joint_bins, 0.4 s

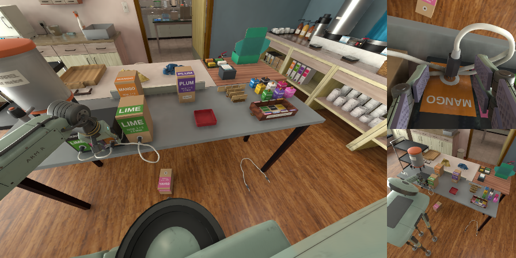R joints -87 101 87 115 -92 -73 -34, 688 221 868, 31 2 -95, -8 100 0, 55. Torso joints 617. Base. Camera 231 -26 1346, 64 -22 -74, -32 -95 0

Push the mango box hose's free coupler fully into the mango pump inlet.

129 123 139 130 138 135 125 118 129 128 128 128
